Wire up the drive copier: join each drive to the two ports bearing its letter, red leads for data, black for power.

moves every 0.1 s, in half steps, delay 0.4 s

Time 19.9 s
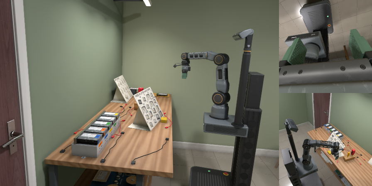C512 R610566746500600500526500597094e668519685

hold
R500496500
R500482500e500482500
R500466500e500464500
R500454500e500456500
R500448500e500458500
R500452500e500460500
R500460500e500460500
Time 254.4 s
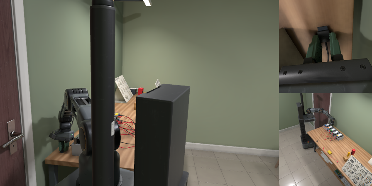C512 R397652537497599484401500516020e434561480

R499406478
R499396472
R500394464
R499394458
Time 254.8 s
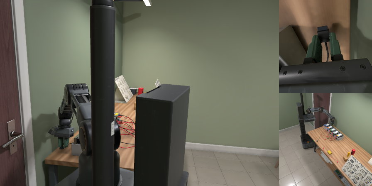C512 R398642535497599484401500516020e435551478

R497394453
R497398451
R500400450
R500400446
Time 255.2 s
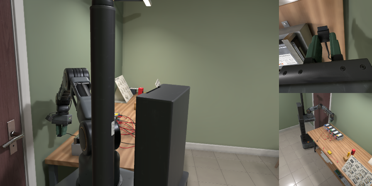C512 R397619527497599484401499516020e438533470

R500400444
R503402442
R503404440
R505404440
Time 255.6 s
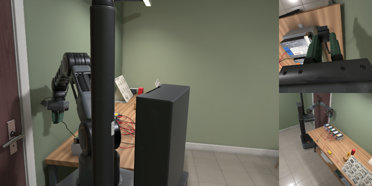C512 R397597516497599484401499516020e442518458

R507404438
R513406437500502500500
R527410441500510500500
R544416447498516500500
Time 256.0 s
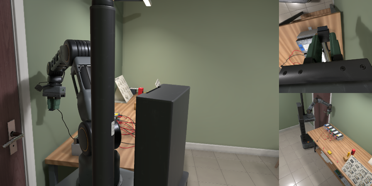C512 R398575503497599484401499516020e449507445

R567428457498524500500
R586440468498528500500
R597454477498532500500
R604466486500536498500
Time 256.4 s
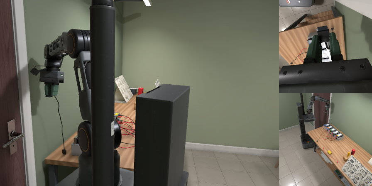C512 R404556490495599485403499523020e458500431

R607476496500538498500
R610480502500540498500
R611486513500542498500
R609492518500544498500
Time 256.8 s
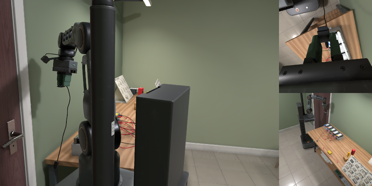C512 R425546485492599486411499545020e470497418

R607496528500544498500
R606500538500544498500
R603506546500544498500
R601510554500544498500
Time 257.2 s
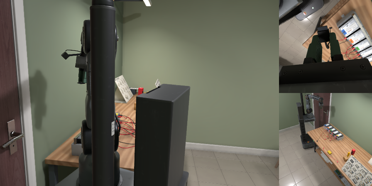C512 R448542487488599489429499570020e473497410

R596512561500544498500
R593516567500544498500
R590520573500542498500
R586524576500540498500
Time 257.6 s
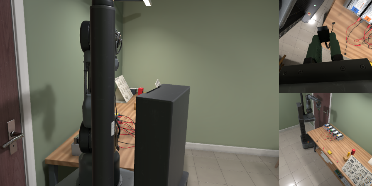C512 R470543496485599494456499590020e473496415

R584530578500536498500
R580536577500534498500
R572546577502532498500
R562560573502526500500
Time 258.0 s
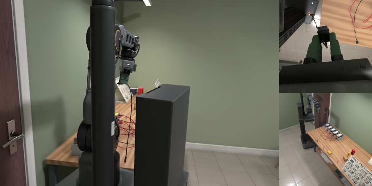C512 R489547511484599498485500599020e476498430

R539580563500518500500
R513598548500512498500
R485604528
R464606512
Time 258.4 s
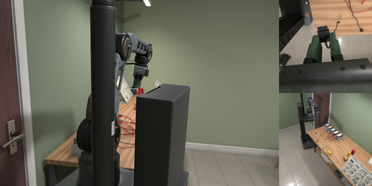C512 R504557527485599502508499600020e484505446

R455606505
R450604500
R448598498
R446598496
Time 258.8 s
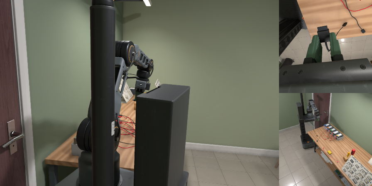C512 R503578534485599502513499599020e485509454

R444598498
R444598498
R444598498
R446596500
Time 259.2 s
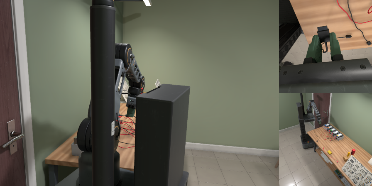C512 R491601534486599503513499599020e482512459

R449598502
R451598505
R455586505
R459568505
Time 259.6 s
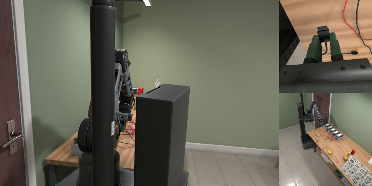C512 R479623533486599502513499599020e478519468

R465540504
R473514503
R484500502
R492498501
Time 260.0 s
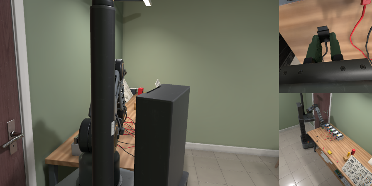C512 R469642534486599502513499599020e474529477

hold
hold
hold
hold
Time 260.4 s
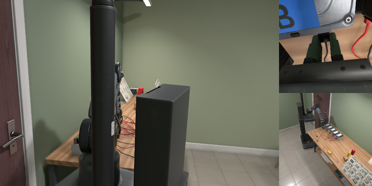C512 R465644535486599503513499599020e472530478

hold
R500500500
R500500500500500502500
R500502498
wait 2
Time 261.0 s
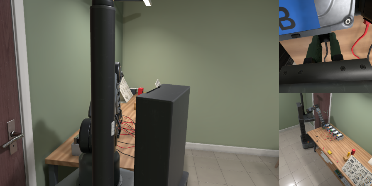C512 R465644535485599503513499599020e472530478

hold
R494500501
R490500501498500500500
R490500501
R490500503
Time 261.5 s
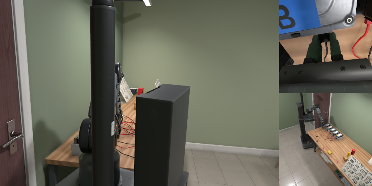C512 R465644535485599503513499599020e472530478

R490500503
R488500501
R488500501
R490500501
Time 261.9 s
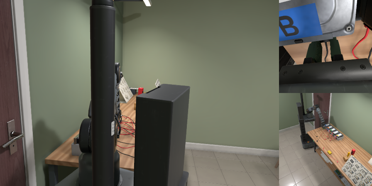C512 R463644535485599502513500599020e471531478

R488500503
R484500502
hold
R490500501
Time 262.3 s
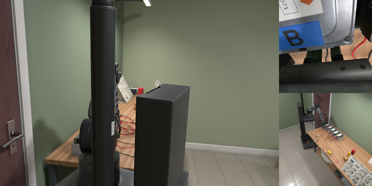C512 R461644535485599502513500599020e469531478

R490500501
hold
R490500501
R486500500
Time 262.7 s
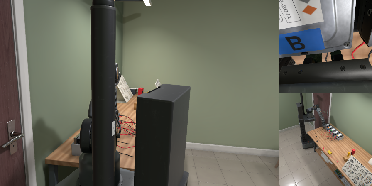C512 R460644535485599502513500599020e469531478

R482500502
hold
hold
R490500501502498504500
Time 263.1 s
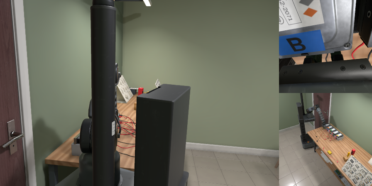C512 R459644535486599502513500599020e468531478

R496500500
R500500498
R502500498
R502500498
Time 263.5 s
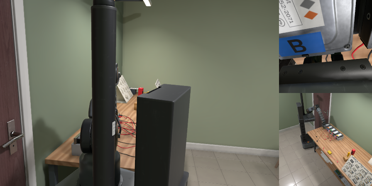C512 R459644535486599502513500599020e468531478

hold
R502500498
R502500498498500500500
hold
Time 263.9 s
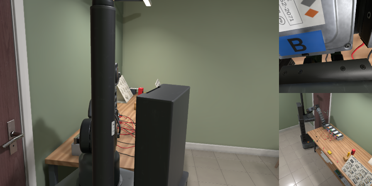C512 R459644535484599502513500599020e469531478

hold
R504500498500500500510
R504500498500500498505
hold
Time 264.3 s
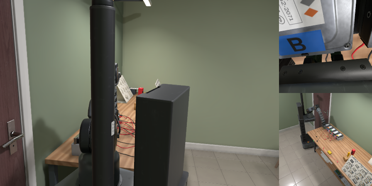C512 R459644535484599502513500599020e469531478

hold
R500498500
R500488500
R504474498500500500512
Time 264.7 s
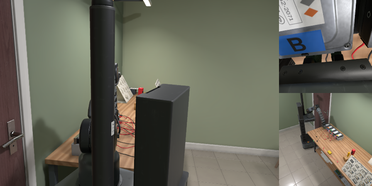C512 R460644535484599502513500599025e469531478

R514452498500506500500
R526434499500516500500
R552430506500530500500
R577442513500546502500
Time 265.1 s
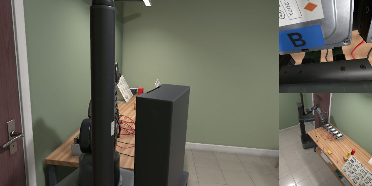C512 R460641535485599502513500599025e469529477

R592468523500556502500
R597492529500560500500
R599510531500562500500
R599514533500566500500
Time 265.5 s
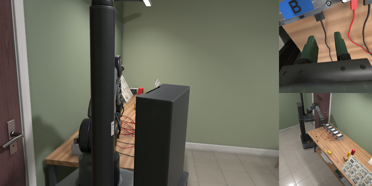C512 R471627536485599506535500594037e475521471

R597514533500566500500
R595516533500566498500
R597516533500566498500
R599516533502564500500
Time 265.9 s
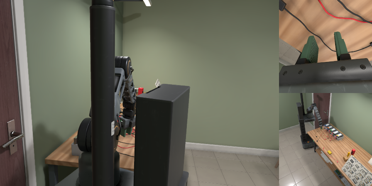C512 R493628543488599512574501567037e484525473

R601518532502560500500
R599522531500554498500
R581536527500544498500
R556548518502532498500
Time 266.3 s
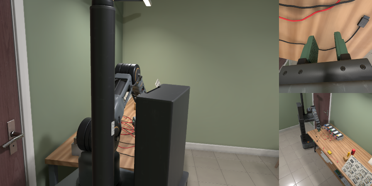C512 R514631551495599516597501523037e493534477

R527542509502516500500
R508530503500504500500
R500516500
hold
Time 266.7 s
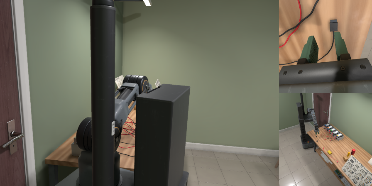C512 R532639556501599517599500489037e501547481

hold
hold
R500504498500500500492
R501510494
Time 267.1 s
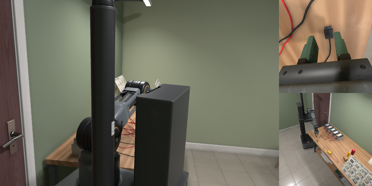C512 R533643557502599517599500487037e502550482

R504518486500504500500
R504526482
R504532484500504500500
R503532490
R500526496
